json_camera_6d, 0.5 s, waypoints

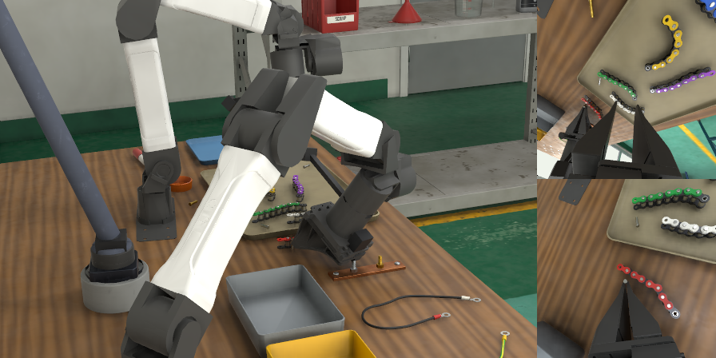R 48 101 1457, -45 68 58, 69 -15 71, 3. L 20 -31 1603, 12 99 8, 65 -14 75, 30. Camera 1422, -3 -94 -35
{"right": {"position": [0.048, 0.101, 1.457], "rotation": [-0.566, -0.720, 0.402, 0.690, -0.146, 0.709], "gripper": 0.003}, "left": {"position": [0.020, -0.031, 1.603], "rotation": [-0.755, 0.037, 0.655, 0.645, -0.136, 0.752], "gripper": 0.030}}

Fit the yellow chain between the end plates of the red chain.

{"right": {"position": [0.047, 0.103, 1.460], "rotation": [-0.564, -0.720, 0.405, 0.691, -0.143, 0.708], "gripper": 0.000}, "left": {"position": [0.008, -0.033, 1.640], "rotation": [-0.545, 0.223, 0.809, 0.823, -0.046, 0.567], "gripper": 0.030}}
